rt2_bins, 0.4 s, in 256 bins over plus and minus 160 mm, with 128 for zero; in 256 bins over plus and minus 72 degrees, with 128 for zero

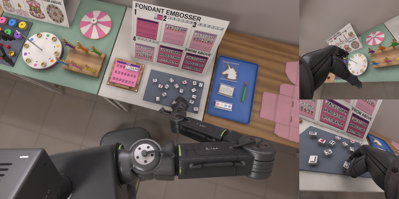R 276 -382 25, 19 18 -97, 70 -71 1, 13, tips 12 22 104, 13 57 105, 5 36 62, -8 34 55, -18 33 50. L 510 204 350, 0 0 -100, -100 0 0, 81, tips 13 10 103, 18 -89 104, 3 -90 105, -11 -90 102, -24 -88 86. Base. Camera 140 -239 909, 20 -2 -98, -17 -99 -1

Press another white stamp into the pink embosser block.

0 128 128 128 128 128 128 238 128 133 128 128 125 128 128 128 128 128 128 128 128 128 128 128 128 128 128 128 128 0 128 128 128 128 128 128 128 128 128 128 128 128 128 128 128 128 128 128
